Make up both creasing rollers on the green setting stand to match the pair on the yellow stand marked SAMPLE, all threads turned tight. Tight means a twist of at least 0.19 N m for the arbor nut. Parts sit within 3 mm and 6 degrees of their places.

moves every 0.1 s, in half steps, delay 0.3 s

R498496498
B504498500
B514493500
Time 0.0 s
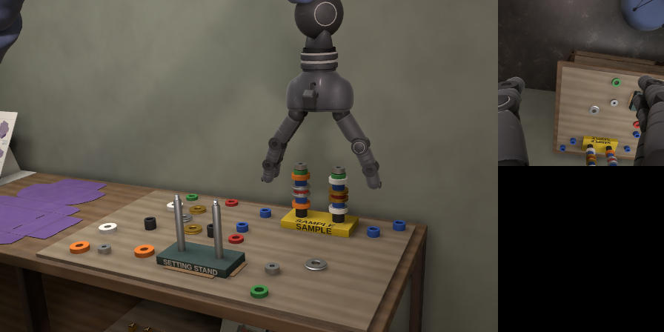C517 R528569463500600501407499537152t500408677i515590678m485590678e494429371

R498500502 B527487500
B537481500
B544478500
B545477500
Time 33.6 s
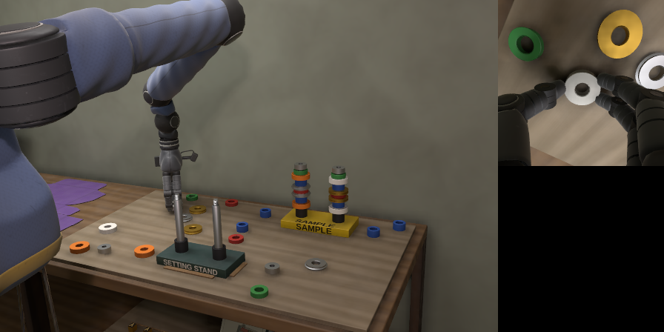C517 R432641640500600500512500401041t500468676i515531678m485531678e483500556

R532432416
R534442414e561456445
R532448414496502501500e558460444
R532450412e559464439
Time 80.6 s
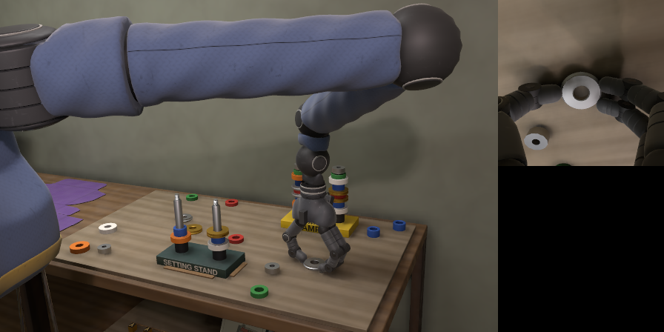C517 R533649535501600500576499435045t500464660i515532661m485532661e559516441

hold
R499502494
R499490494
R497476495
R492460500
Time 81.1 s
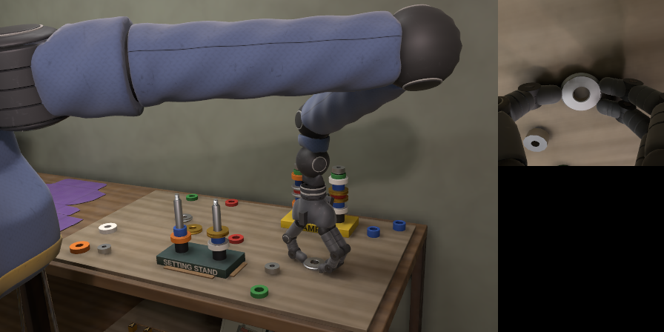C517 R533649535501600500576499435045t500465658i515532659m485532659e559516441

R476434505
R457416509e499468504
R441412512
R430418516
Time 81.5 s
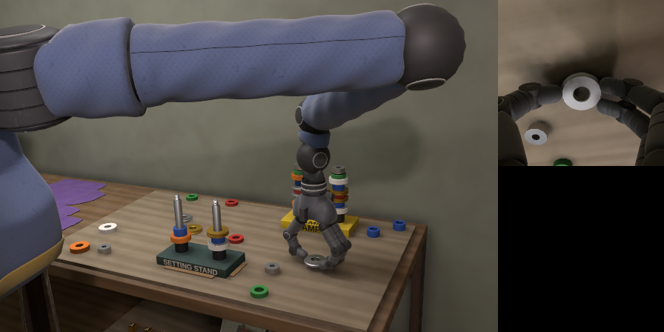C517 R532644534501600499576499435044t500465659i515532660m485532660e559513440

R422428516
R420432516
R416436517e492466544
R412438517e489462555
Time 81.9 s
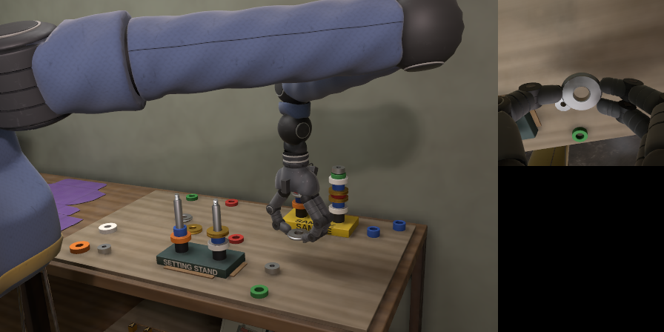C517 R519626537502600499576498435044t500465659i515532660m485532660e559507444

R408440520e484444562
R406444521e475424570
R408448518e470422567
R406450519e472442565
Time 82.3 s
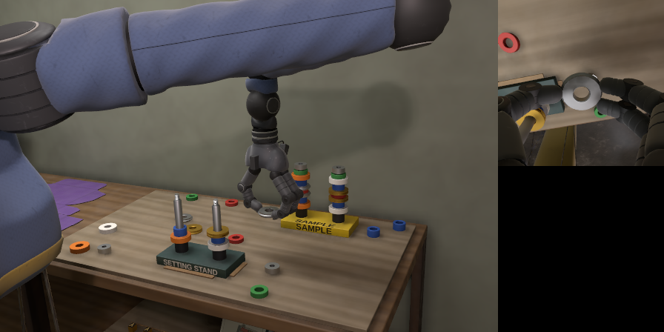C517 R501613540502600499576498435044t500465659i515532660m485532660e556497456

R402454519e472458567
R404460519e471466569
R400466520e466468574
R398474520500502502500e462476577
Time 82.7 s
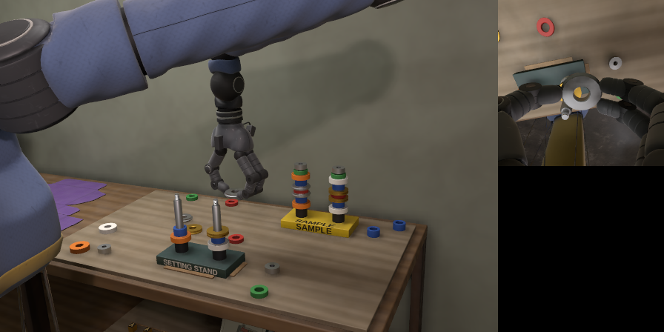C517 R482603544502600499576498435044t500465659i515532660m485532660e549483472

R400488520e461486579
R410506518e462496577
R439528510
R470536504
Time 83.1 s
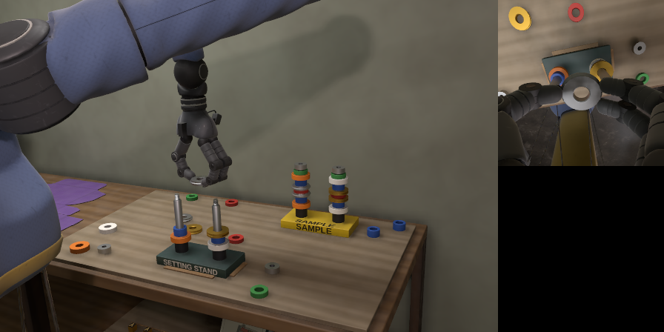C517 R461597548502600499575498434044t500465659i515532660m485532660e539476491

R489524498
hold
R498498498500500500500
R496496499
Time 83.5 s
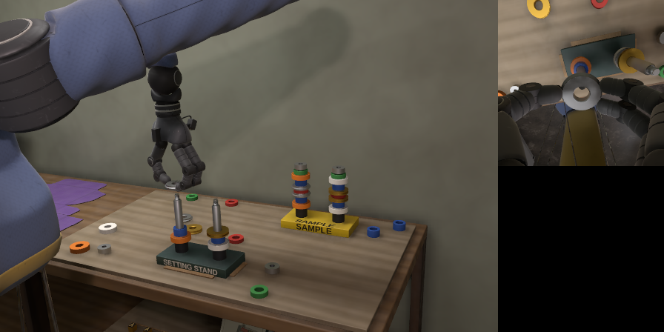C517 R450603551502600499576498434044t500465659i515532660m485532660e535479501

R496498499
R500508498
R502520498
R500528498
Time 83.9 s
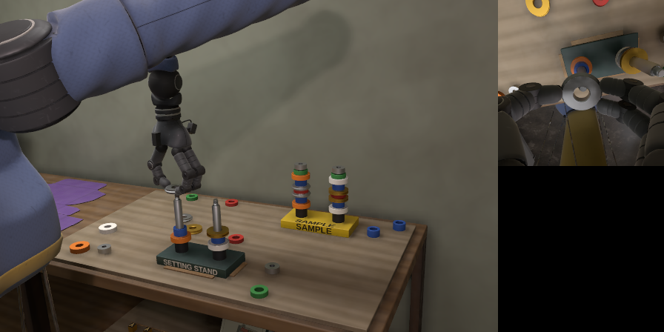C517 R450604550501600499576498435044t500465659i515532660m485532660e535479501

R498530498
R496538499
R496550499e502534512
R498562500t500514494i500489496m500488496
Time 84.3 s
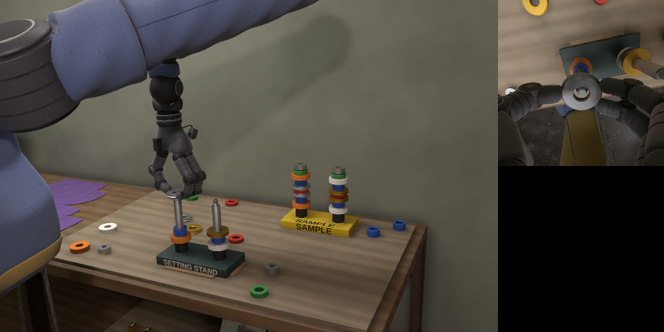C517 R450609550501600499576498435044t500465659i515532660m485532660e536484503

R498564500t500512496i500491497m500490497
R498550498t500510497i500493498m500492498
R496532499t500507498i500495499m500495499
R496514499t500502499i500498499m500498499
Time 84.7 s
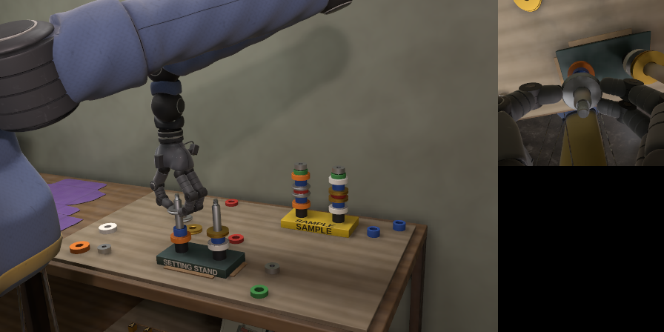C517 R450621550501600498576498434044t500466658i515532660m485532660e536492506

Rt500499500i500500499m500500499
R498498498t500498500i500501500m500501500
Rt500497501i500503502m500503502
Rt500497502i500503504m500503504
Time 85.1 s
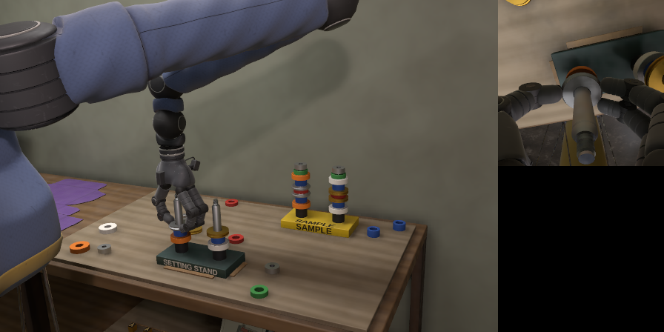C517 R450627550501600499576498434046t500465659i515533660m485534660e536496508

Rm500503504
Rt500499503m500501502
R498494498t500500502
R498474498
R496450499t500501500e505468483
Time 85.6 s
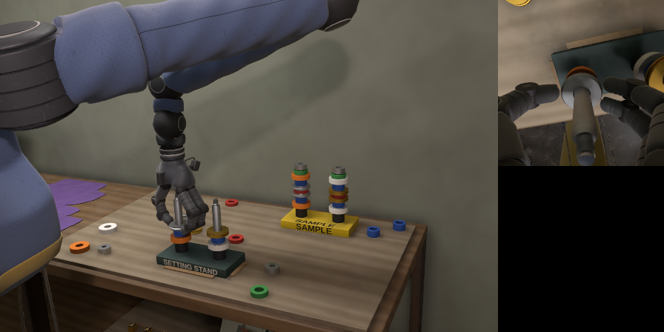C517 R450628550501600499576498435054t500461661i515537664m485538664e536496508

R496426501e504450477
R498414502t500503497i500497496m500497496e504444471
R510428508500500500500t500502500i500499500m500498500e509458466
R526458519t500504499i500497500m500496500e514480467
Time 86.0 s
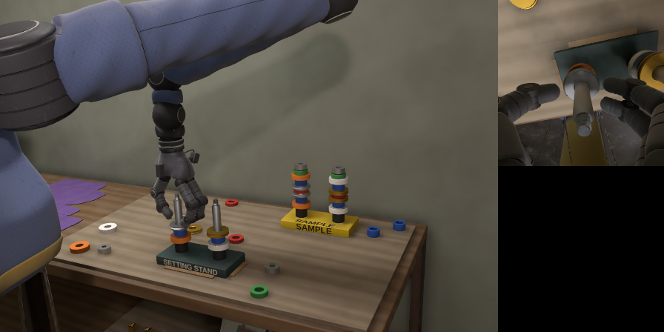C517 R450618550501600499576499435053t500462663i515537664m485538664e536489505

R550496535t500501498i500501500m500501500e517506472
R564524546t500501500i500497498m500498498e522524475
R569540550500500500500t500504500i500495497m500495497e519534482
R567548548t500499499i500501500m500501500e518536486
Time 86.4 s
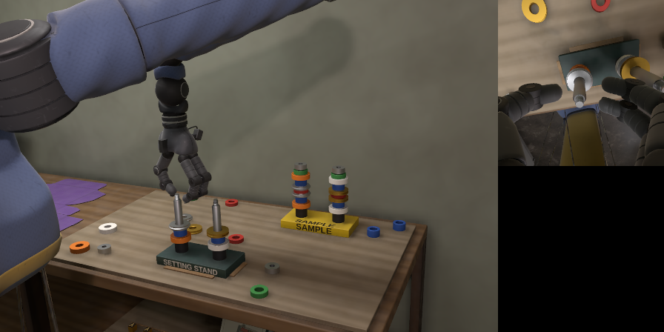C517 R456609555501600499576499435047t500465660i515535663m485535663e538483499

R562556545502500500500t500501497i500499498m500499498e513538493
R560560543t500497498i500502499m500502499
R556568538
R551570533i500502500
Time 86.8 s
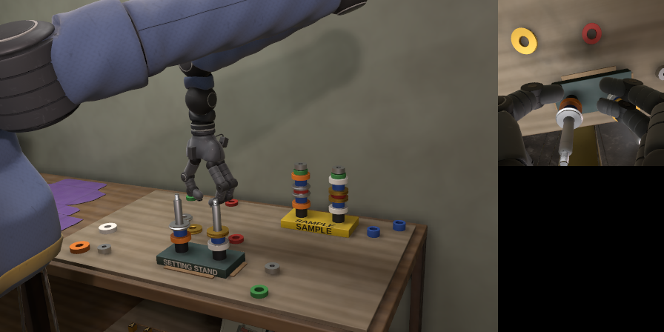C517 R471619566500600499576499435045t500466659i515533661m485533661e541490497

R535564524
R517550513
R505528505
hold
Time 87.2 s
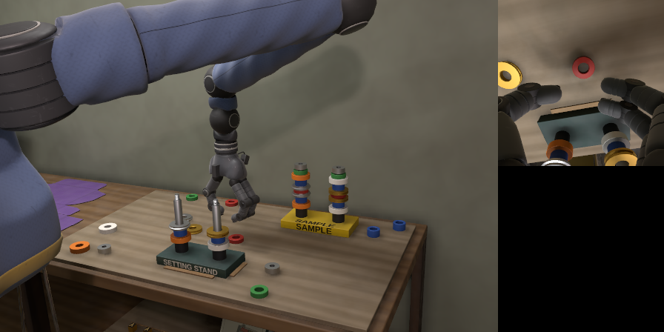C517 R482634574500600498576499435048t500464658i515534660m485534660e542499498

hold
hold
R496524499e501514504
R496550499502500500500t500504500i500496500m500496500e498528511
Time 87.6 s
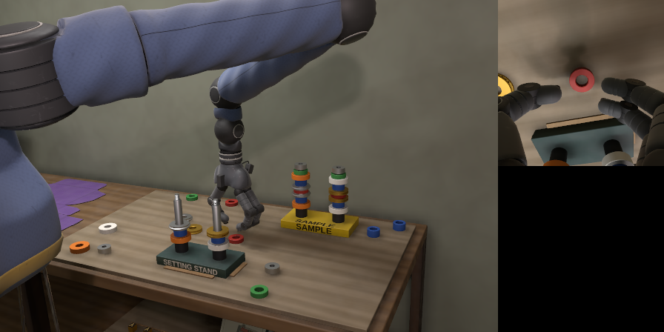C517 R483638574500600499576499435048t500464658i515534660m485534660e542502499

R498554498i500495500m500495500
R496538499t500508500i500492500m500491500
R495522497i500495500m500495500
Ri500495500m500495500
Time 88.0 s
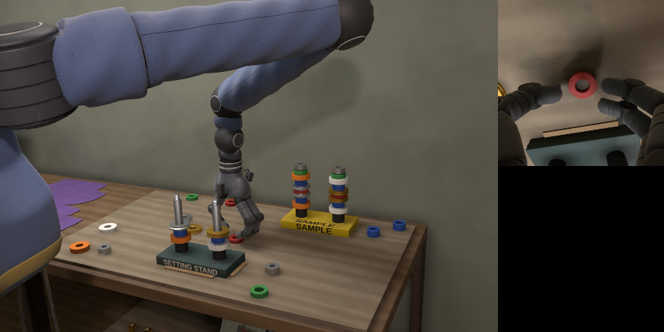C517 R483646575500600500576500435042t500467658i515531660m485531660e541506501

Rt500500499i500499500m500499500
Rt500505497i500494498m500495498
Rt500511495i500491496m500491496
Rt500512495i500490496m500490496
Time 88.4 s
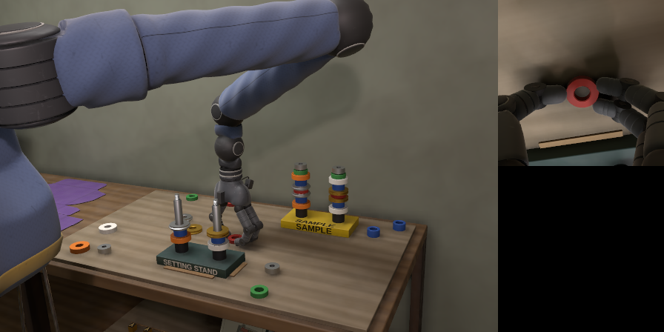C517 R483649574500600500576500435034t500471658i515527660m485526660e541508502

Rt500512495i500488496m500489496
R498494500t500512496
R498486500
R496472499t500511496i500489496m500490496
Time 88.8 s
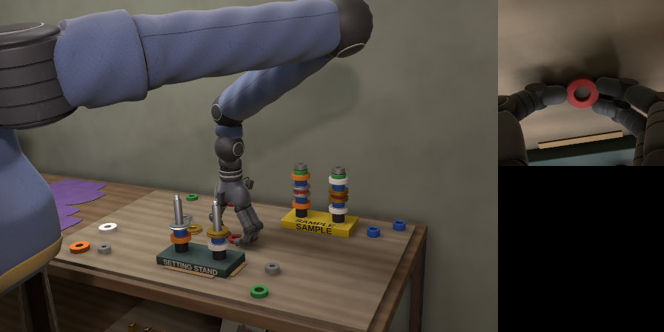C517 R483649574500600500576500435032t500472657i515527659m485525659e541508502

R495456495
R492432481t500510496i500490496m500491496
R490412469500500502500e516454458
R488406460t500509497e513446455
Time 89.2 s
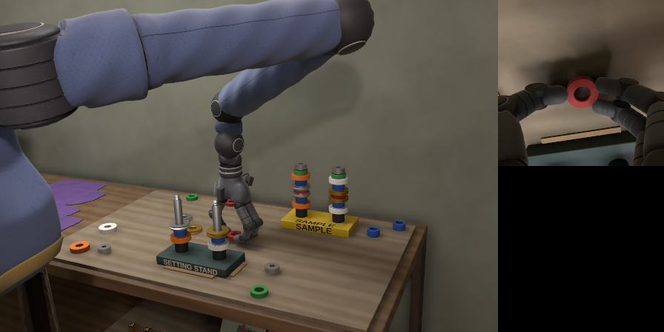C517 R483644574500600500576500435031t500472657i515527660m485525660e542505500

R486408452e511452455
R484412448i500491497m500492497
R484412448
R485418444
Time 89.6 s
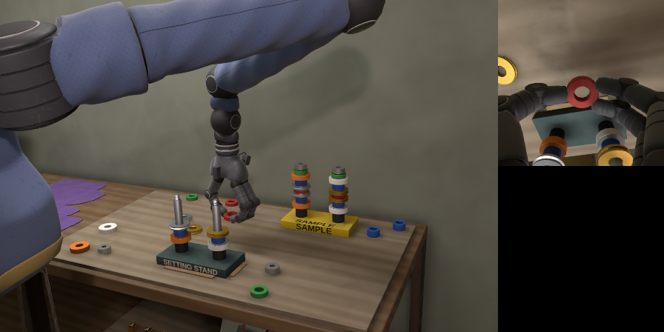C517 R481626566500600502576501435031t500472658i515527660m485525660e545494490

R484418440e510462447
R481422434e510462445
R479430433t500508497i500491496e510470445
R481454436e509486453
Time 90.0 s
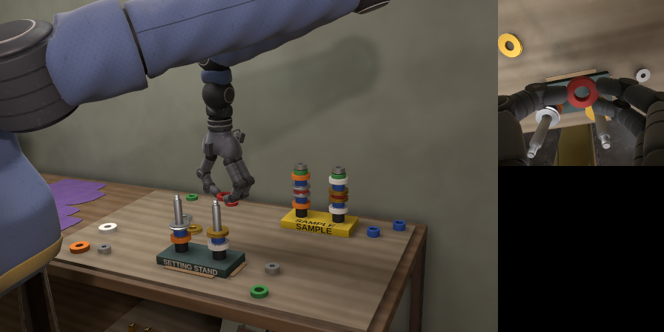C517 R478608554500600502576501435031t500472658i515527660m485525660e548486478

R485484446e509500466
R489514465
R493534483498498500500
R495526493
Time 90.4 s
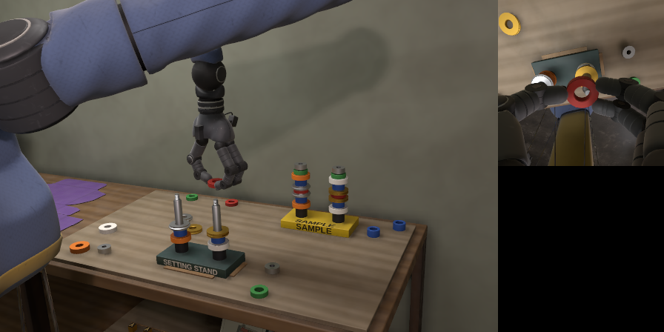C517 R475598540500600502576501435031t500472658i515527660m485525660e550481468

hold
hold
hold
R500512498
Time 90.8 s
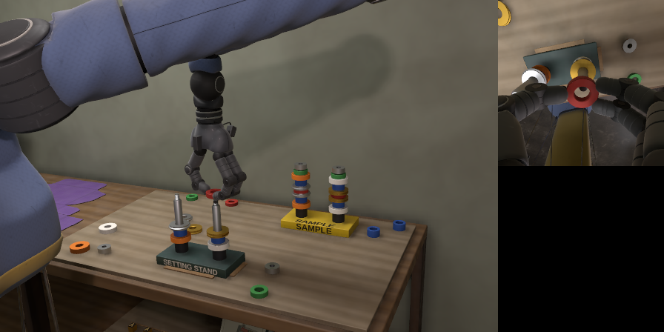C517 R474604538500600501576501435031t500472658i515527660m485525660e550484469

R502526498
R500534498
R498540498t500507498i500492497m500493497
R496556499500500498500t500505499i500494497m500494498e503530516
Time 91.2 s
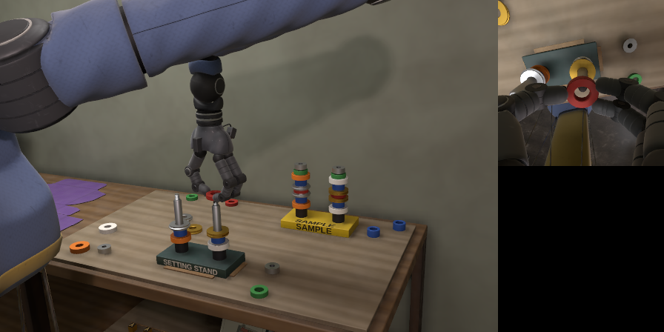C517 R475606538500600501576501435031t500472658i515527660m485525660e551486469

R496568499t500504499i500495498m500495498e502536520
R496560499t500503499m500496498e503536514
R498540498t500502499i500497499m500497499
R498518498t500501500i500499500m500499500
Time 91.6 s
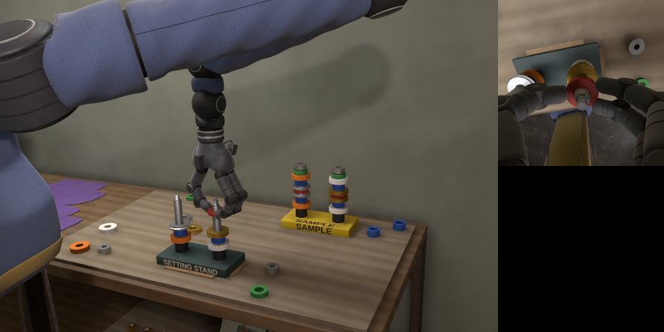C517 R475619538500600500576500435032t500472658i515527660m485525660e551492474

R497504496t500499500i500501500m500501500
R496498499t500498500i500502500m500502500
Rt500497500i500504500m500504500
Rt500497500
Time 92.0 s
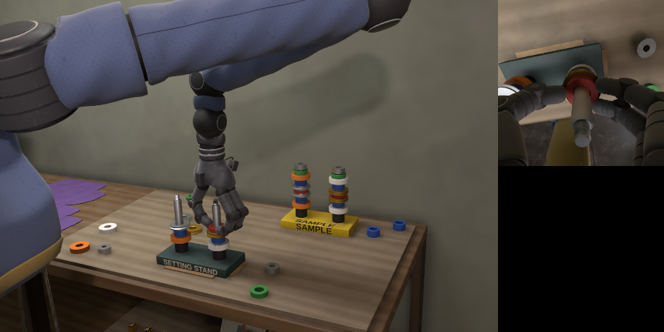C517 R475625538500600500576500435034t500470659i515527660m485526660e551496476

Rt500498500i500503500m500503500
R498494498t500498500i500504500m500505500
R498472498t500497500i500506500m500507500
R498442500i500504500m500505500
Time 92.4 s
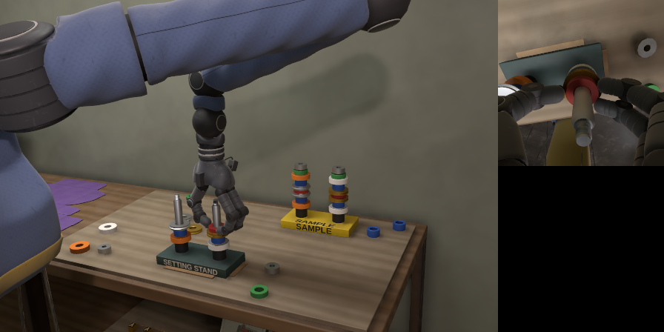C517 R475625538500600500576500435040t500467658i515530660m485529660e551496476

R496416499i500501500m500502500e500456471
R496402501e496446470
R496414513500502500500e494456481
R498442531498504500500
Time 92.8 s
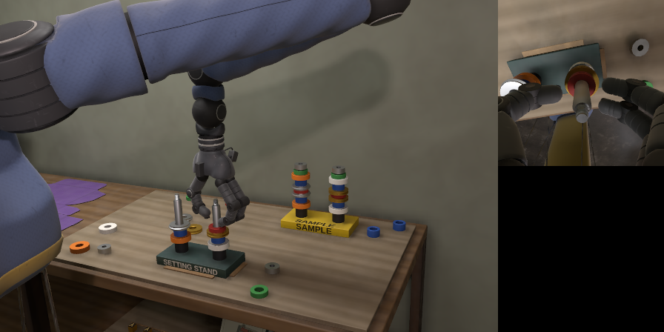C517 R475614538500600501576500435048t500465658i515535660m485535660e551490472

R500468563498508500500
R502488593498512498500
R503502606500514498500e470492575
R501508606500514500500
